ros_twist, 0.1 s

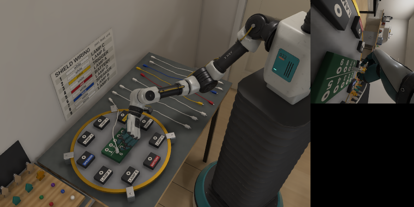R 639 -279 99, 79 -10 -61, 10 99 -2, 11, tips 15 29 124, 15 66 125, 6 44 72, -10 41 64, -22 40 58. Base. Camera 940 421 1142, -39 -57 -72, -82 57 0

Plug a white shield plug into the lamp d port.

twist: {linear: {x: -0.038, y: -0.025, z: 0.107}, angular: {x: 0.03, y: 0.04, z: -0.13}}
gripper: {position: 0.011}
thumb: {thumb_x: 0.000, thumb_y: 0.000, thumb_z: 0.000}
index: {index_x: 0.000, index_y: 0.000, index_z: 0.000}
middle: {middle_x: 0.001, middle_y: -0.001, middle_z: 0.009}
ring: {ring_x: 0.000, ring_y: 0.000, ring_z: 0.000}
little: {little_x: 0.000, little_y: 0.000, little_z: 0.000}
cmd_vel: {linear: {x: 0.000, y: 0.000}, angular: {z: 0.00}}
